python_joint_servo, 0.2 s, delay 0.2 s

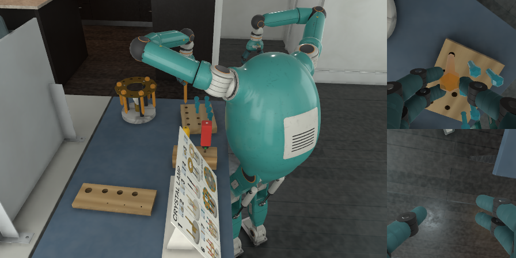R joints 112 80 -82 129 108 -84 2, 361 -199 217, 0 0 -100, 34 94 0, 58, tips 0 -38 145, 12 37 147, -12 36 147. L joints 110 75 -84 122 -76 82 -23, 400 190 196, 1 0 -100, -5 -100 0, 14, tips 0 16 145, 12 -18 147, -12 -13 146. Torso joints 457. Base. Camera -825 841 933, 69 -40 -60, -49 -87 2
right.servo_j([1.962, 1.389, -1.429, 2.252, 1.885, -1.458, 0.040])
right.gripper.move(0.058)
right.move_thumb(0.000, -0.038, 0.145)
right.move_index(0.012, 0.037, 0.147)
right.move_middle(-0.012, 0.036, 0.147)
left.servo_j([1.927, 1.301, -1.472, 2.131, -1.330, 1.425, -0.402])
left.gripper.move(0.014)
left.move_thumb(0.000, 0.016, 0.145)
left.move_index(0.012, -0.018, 0.147)
left.move_middle(-0.012, -0.013, 0.146)
torso.move(0.457)
base.move(0.000, 0.000, 0.000)

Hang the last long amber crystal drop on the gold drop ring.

right.servo_j([1.963, 1.390, -1.428, 2.253, 1.886, -1.458, 0.040])
right.move_middle(-0.012, 0.037, 0.147)
left.servo_j([2.027, 1.362, -1.386, 1.888, -1.190, 1.644, -0.644])
left.gripper.move(0.000)
left.move_thumb(0.000, 0.002, 0.140)
left.move_index(0.012, -0.004, 0.142)
left.move_middle(-0.012, -0.003, 0.142)
